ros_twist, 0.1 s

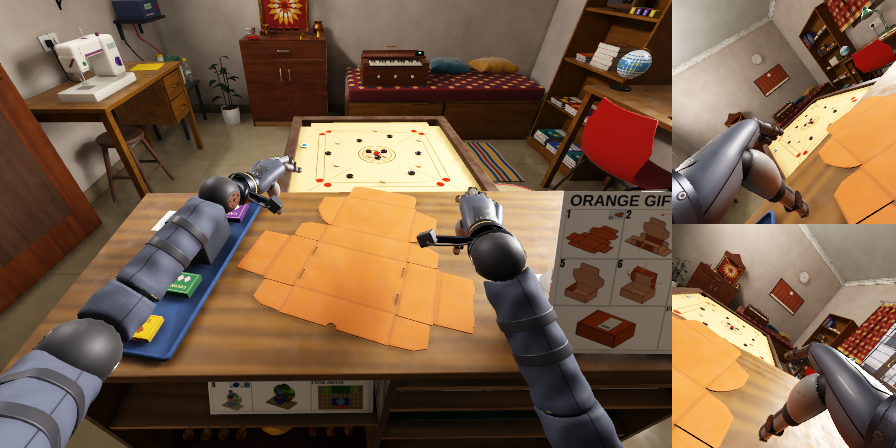R 648 -269 126, 56 -13 -82, 80 -18 57, 96, tips 15 -12 123, 21 106 124, 4 106 125, -13 107 122, -28 104 102. L 784 122 126, 52 -24 -82, -74 35 -57, 96, tips 15 12 123, 21 -106 124, 4 -106 125, -13 -107 122, -28 -104 102. Base. Head 0 40. Camera 135 0 555, 77 0 -64, 0 -100 0

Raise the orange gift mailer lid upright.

right_twist: {linear: {x: 0.073, y: -0.020, z: -0.108}, angular: {x: 0.00, y: 0.00, z: 0.00}}
right_gripper: {position: 0.096}
right_thumb: {thumb_x: 0.000, thumb_y: 0.000, thumb_z: 0.000}
right_index: {index_x: 0.000, index_y: 0.000, index_z: 0.000}
right_middle: {middle_x: 0.000, middle_y: 0.000, middle_z: 0.000}
right_ring: {ring_x: 0.000, ring_y: 0.000, ring_z: 0.000}
right_little: {little_x: 0.000, little_y: 0.000, little_z: 0.000}
left_twist: {linear: {x: 0.070, y: -0.021, z: -0.102}, angular: {x: 0.00, y: 0.00, z: 0.00}}
left_gripper: {position: 0.096}
left_thumb: {thumb_x: 0.000, thumb_y: 0.000, thumb_z: 0.000}
left_index: {index_x: 0.000, index_y: 0.000, index_z: 0.000}
left_middle: {middle_x: 0.000, middle_y: 0.000, middle_z: 0.000}
left_ring: {ring_x: 0.000, ring_y: 0.000, ring_z: 0.000}
left_little: {little_x: 0.000, little_y: 0.000, little_z: 0.000}
cmd_vel: {linear: {x: 0.000, y: 0.000}, angular: {z: 0.00}}
head: {pan: 0.00, tilt: 0.00}
